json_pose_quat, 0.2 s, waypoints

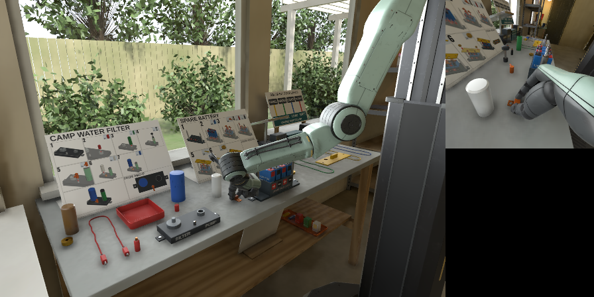R 425 -292 20, 9 -49 -86, -95 -30 7, 4, tips 21 37 149, 21 69 150, 8 52 89, -14 49 79. Base. Camera 813 566 481, -35 -89 -28, -93 36 -1
{"arm": {"position": [0.425, -0.292, 0.020], "rotation": [0.179, 0.783, -0.565, 0.190], "gripper": 0.004, "thumb": [0.021, 0.037, 0.149], "index": [0.021, 0.069, 0.150], "middle": [0.008, 0.052, 0.089], "ring": [-0.014, 0.049, 0.079]}, "base": [0.000, 0.000, 0.000]}

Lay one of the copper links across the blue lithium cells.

{"arm": {"position": [0.424, -0.292, 0.019], "rotation": [0.181, 0.784, -0.564, 0.187], "gripper": 0.000, "thumb": [0.020, 0.052, 0.145], "index": [0.023, 0.056, 0.146], "middle": [0.008, 0.052, 0.085], "ring": [-0.014, 0.049, 0.075]}}
